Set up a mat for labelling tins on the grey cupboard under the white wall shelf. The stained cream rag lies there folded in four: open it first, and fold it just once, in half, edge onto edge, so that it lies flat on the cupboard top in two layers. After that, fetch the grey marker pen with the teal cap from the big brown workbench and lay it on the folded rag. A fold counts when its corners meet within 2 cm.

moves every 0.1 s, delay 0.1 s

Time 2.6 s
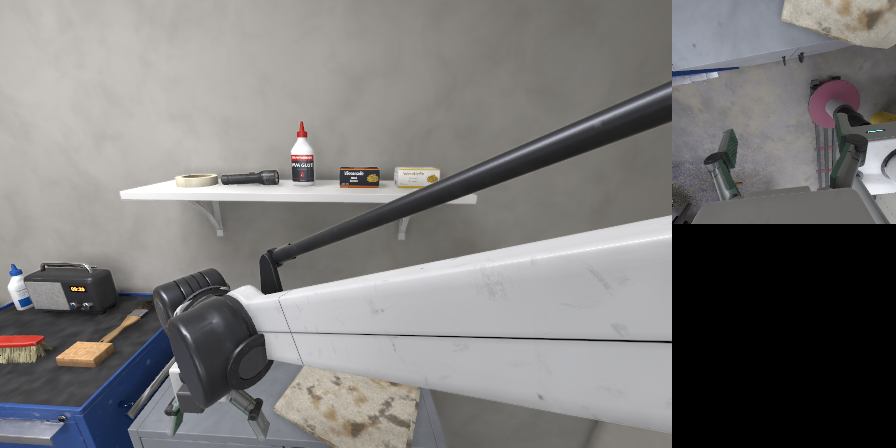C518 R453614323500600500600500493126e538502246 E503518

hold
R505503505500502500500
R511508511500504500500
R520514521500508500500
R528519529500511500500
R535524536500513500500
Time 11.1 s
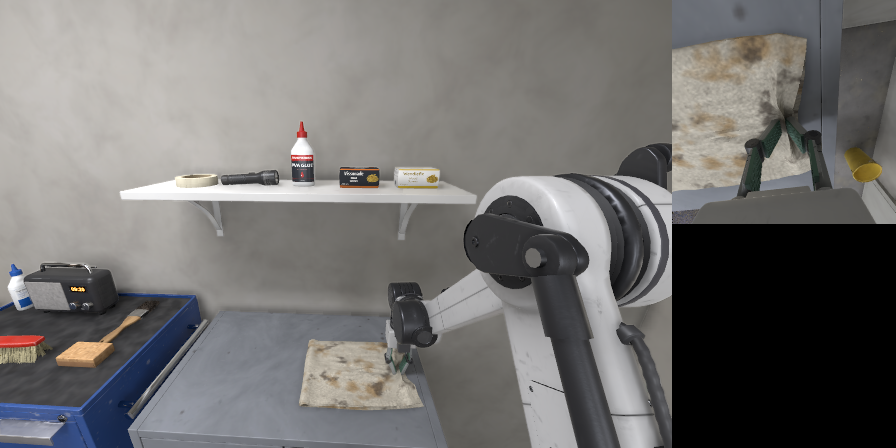C518 R547660394500600500600500495005e548522300 E503518

hold
hold
R496499501
R494491501
R490479501500500500490
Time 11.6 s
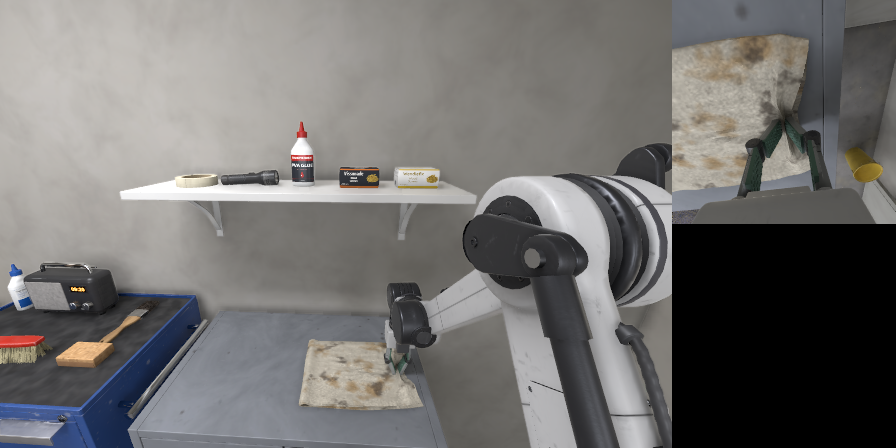C518 R546660394500600500600500495005e548521299 E503518

R487469500500500500500
R483461500
R481458500
R482462501
R485469500
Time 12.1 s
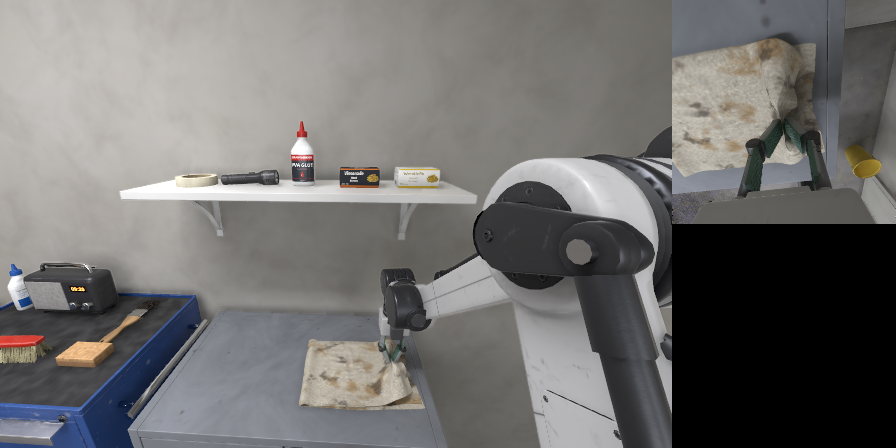C518 R540647394500600500600500495004e546516291 E503518

R491481500
R496491500
hold
hold
hold
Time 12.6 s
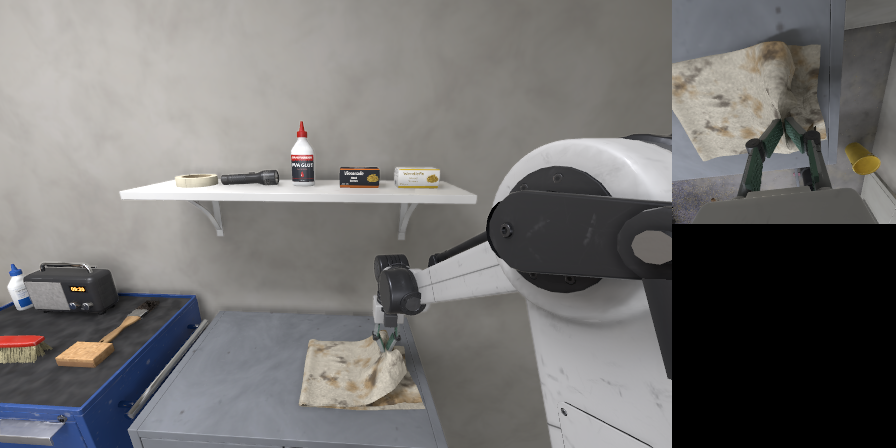C518 R537640394500600500600500495004e545515288 E503518

hold
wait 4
R493495500
R485489501
R472480501
R462474501
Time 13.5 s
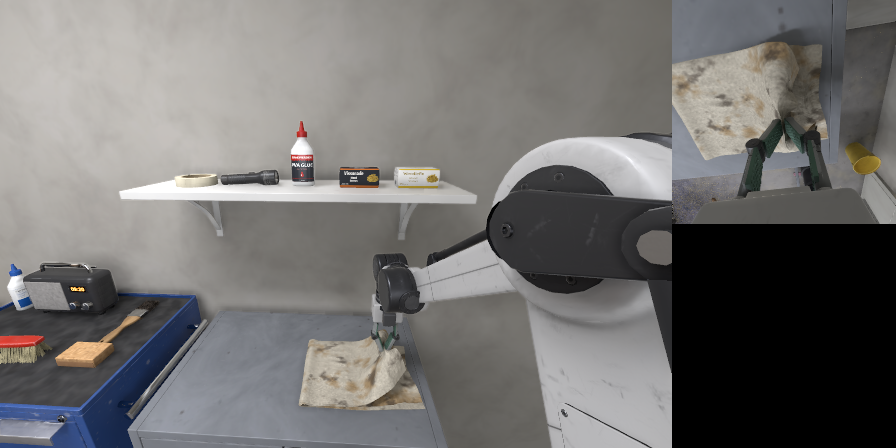C518 R534638394500600500600500495004e544514287 E503518

R453469502
R446468502
R443471502
R442476501
R442482501
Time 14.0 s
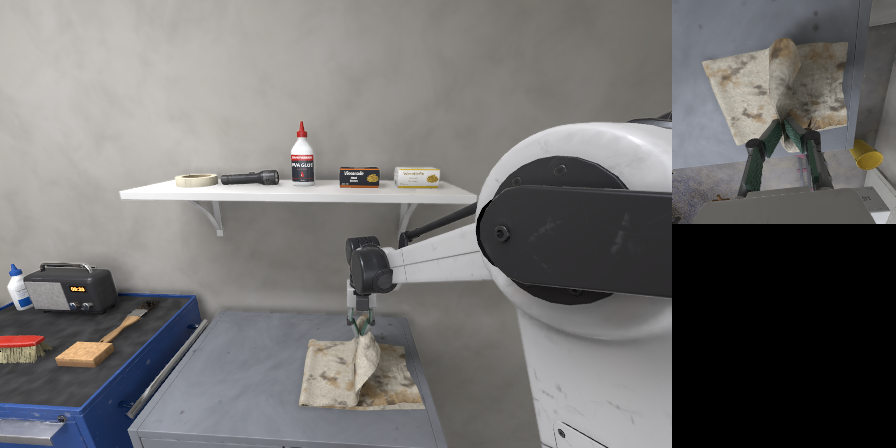C518 R514626395501600500600499495004e538513284 E503518

R442486502
R440490502
R438492502
R436495502
R436498501
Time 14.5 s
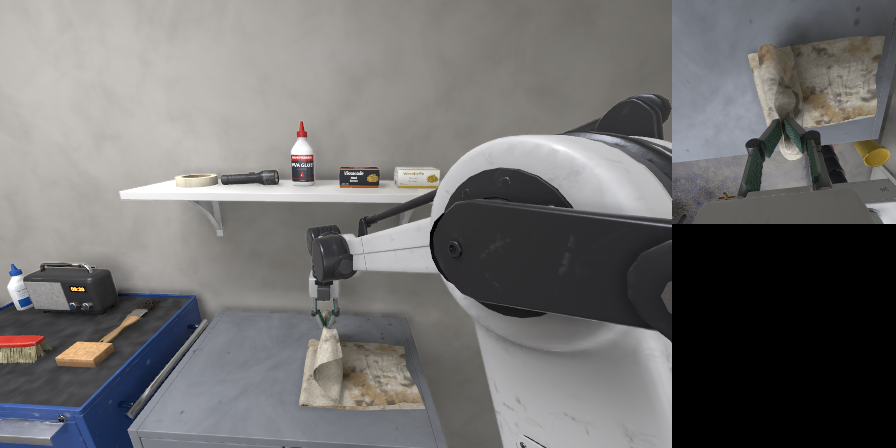C518 R489621397501600500600499495004e529515286 E503518

R436502501
R436505502
R437509502
R437513502
R438516502
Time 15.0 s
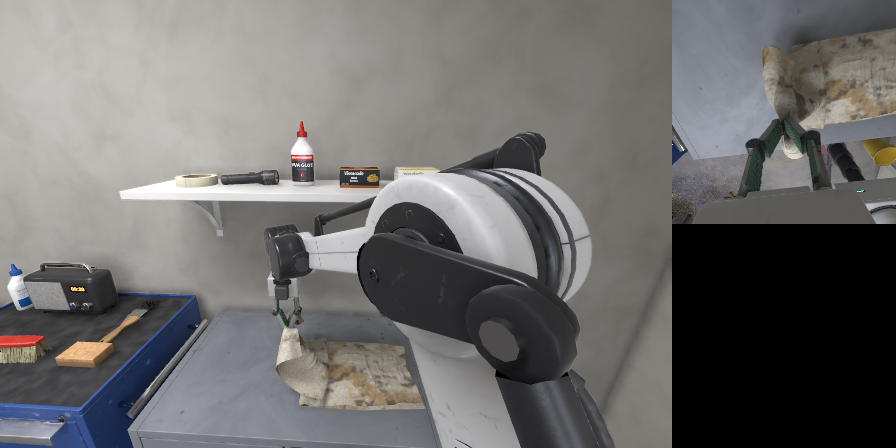C518 R463622398501600500600499495004e518522292 E503518

R438519501
R439521501
R441523501
R443526502
R446529502
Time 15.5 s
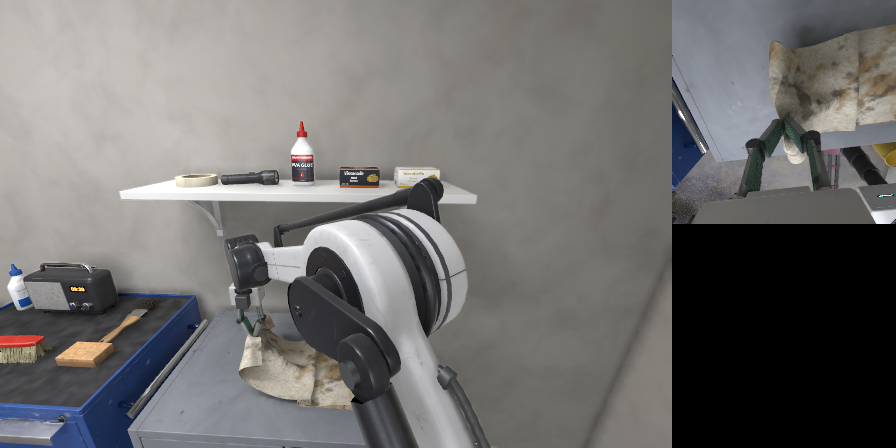C518 R438631399501600500600499495004e505533299 E503518

R450533502
R452536501
R455538501
R457539501
R463537501
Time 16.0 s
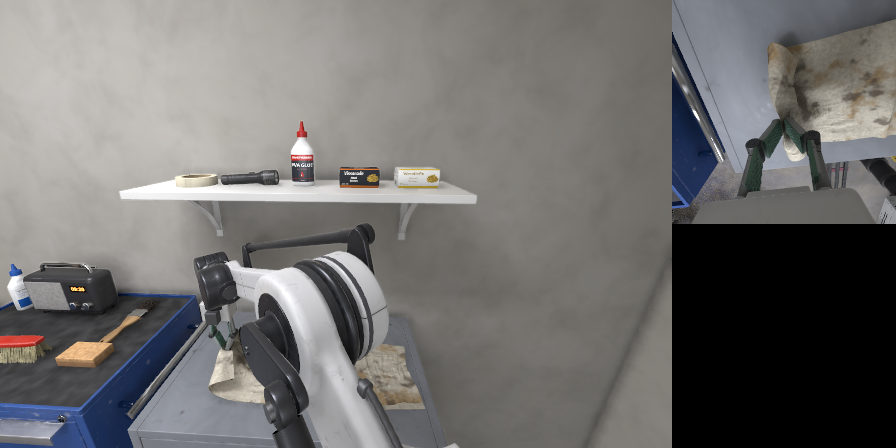C518 R418645400501600500600499495004e492548306 E503518

R468533501
R476528501
R482522500500500501517
R489514498
R495506495500500500537
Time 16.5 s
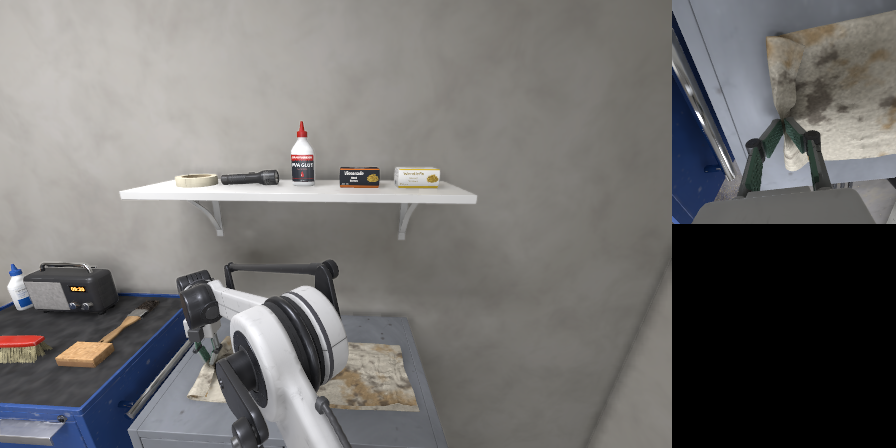C518 R406657400500600500600500495011e485558309 E503518

R499501494500500500500
R501499493500500500529
R502499492
R502500491500500500512
R502501489
